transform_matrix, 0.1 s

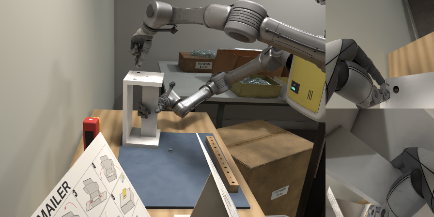R 700 -105 157, 3 100 -1, 100 -3 3, 20, tips 15 25 131, 23 67 131, 7 55 131, -11 66 131. L 749 -206 330, 21 11 -97, -34 94 3, 2, tips 16 -38 134, 17 -64 135, 7 -48 69, -11 -46 62. Base. Camera 805 1023 590, -13 -93 -35, -99 12 6
right matrix: -0.025 0.999 0.032 0.700 0.010 -0.031 0.999 -0.105 1.000 0.025 -0.010 0.157; gripper: 0.020; thumb: 0.015 0.025 0.131; index: 0.023 0.067 0.131; middle: 0.007 0.055 0.131; ring: -0.011 0.066 0.131
left matrix: -0.916 -0.344 0.208 0.749 -0.328 0.939 0.108 -0.206 -0.232 0.031 -0.972 0.330; gripper: 0.002; thumb: 0.016 -0.038 0.134; index: 0.017 -0.064 0.135; middle: 0.007 -0.048 0.069; ring: -0.011 -0.046 0.062
base: 0.000 0.000 0.000

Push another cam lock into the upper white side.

right matrix: -0.038 0.999 0.030 0.700 0.019 -0.029 0.999 -0.105 0.999 0.038 -0.018 0.158; gripper: 0.005; thumb: 0.009 0.067 0.115; index: 0.022 0.053 0.127; middle: 0.006 0.048 0.128; ring: -0.011 0.062 0.130
left matrix: -0.915 -0.344 0.213 0.749 -0.328 0.939 0.107 -0.205 -0.237 0.028 -0.971 0.326; gripper: 0.000; thumb: 0.017 -0.045 0.132; index: 0.018 -0.057 0.133; middle: 0.007 -0.048 0.070
